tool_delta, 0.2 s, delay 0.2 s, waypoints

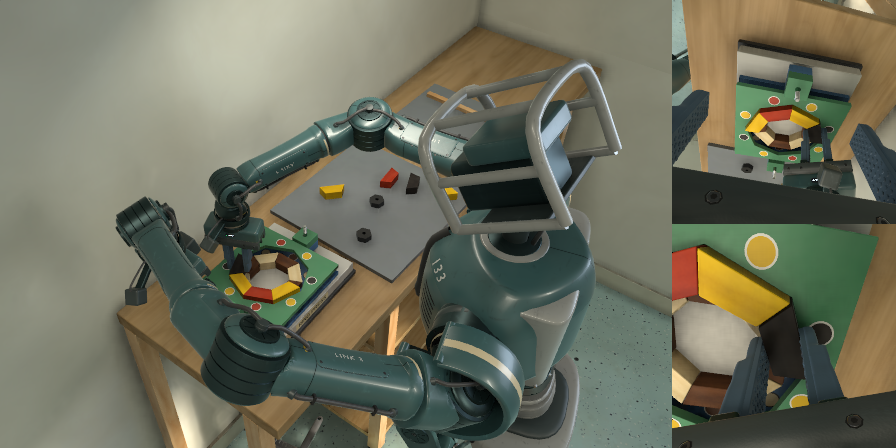R -198 1053 958, 0 100 -1, -98 1 22, 25. L -238 883 747, 17 96 23, -80 0 60, 110. Base. Camera 1139, 0 70 71, 100 0 0

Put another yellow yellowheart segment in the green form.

R500500485500500498510 L500500501 B500500500
